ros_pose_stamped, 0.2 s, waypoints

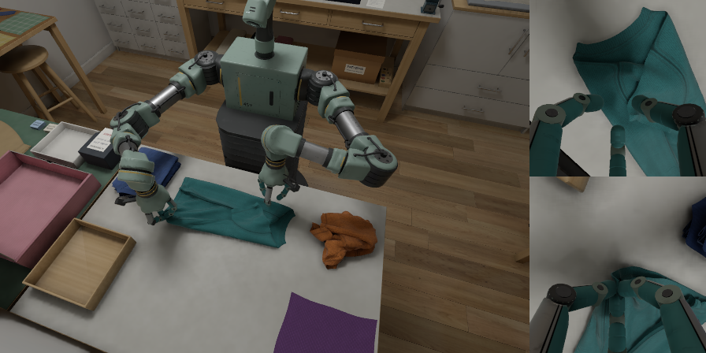R 580 -177 65, 1 0 -100, -100 0 -1, 1, tips 0 -9 143, 7 3 142, -8 4 142. L 418 143 76, 21 -1 -98, 98 -1 21, 37, tips 0 27 147, 23 -13 147, -23 -13 147. Base. Camera 885 267 863, -56 -17 -81, -29 96 0
right_pose: {position: {x: 0.5797, y: -0.1765, z: 0.0648}, orientation: {x: -0.705, y: 0.709, z: -0.005, w: 0.003}}
right_gripper: {position: 0.0014}
right_thumb: {thumb_x: 0.0000, thumb_y: -0.0095, thumb_z: 0.1426}
right_index: {index_x: 0.0072, index_y: 0.0035, index_z: 0.1421}
right_middle: {middle_x: -0.0078, middle_y: 0.0036, middle_z: 0.1421}
left_pose: {position: {x: 0.4175, y: 0.1433, z: 0.0760}, orientation: {x: 0.705, y: 0.701, z: 0.073, w: 0.076}}
left_gripper: {position: 0.0375}
left_thumb: {thumb_x: 0.0000, thumb_y: 0.0266, thumb_z: 0.1466}
left_index: {index_x: 0.0234, index_y: -0.0133, index_z: 0.1467}
left_middle: {middle_x: -0.0231, middle_y: -0.0132, middle_z: 0.1468}
base: {forward: 0.0000, left: 0.0000, turn_left: 0.000}

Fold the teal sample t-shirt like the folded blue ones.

right_pose: {position: {x: 0.5615, y: -0.1751, z: 0.0592}, orientation: {x: -0.705, y: 0.708, z: -0.026, w: 0.024}}
right_gripper: {position: 0.0206}
right_thumb: {thumb_x: 0.0000, thumb_y: 0.0110, thumb_z: 0.1288}
right_index: {index_x: -0.0202, index_y: -0.0117, index_z: 0.1184}
right_middle: {middle_x: 0.0187, middle_y: -0.0112, middle_z: 0.1193}
left_pose: {position: {x: 0.4174, y: 0.1434, z: 0.0760}, orientation: {x: 0.705, y: 0.701, z: 0.073, w: 0.076}}
left_gripper: {position: 0.0374}
left_thumb: {thumb_x: 0.0000, thumb_y: 0.0260, thumb_z: 0.1465}
left_index: {index_x: 0.0234, index_y: -0.0131, index_z: 0.1466}
left_middle: {middle_x: -0.0229, middle_y: -0.0134, middle_z: 0.1468}
base: {forward: -0.0001, left: 0.0002, turn_left: 0.000}
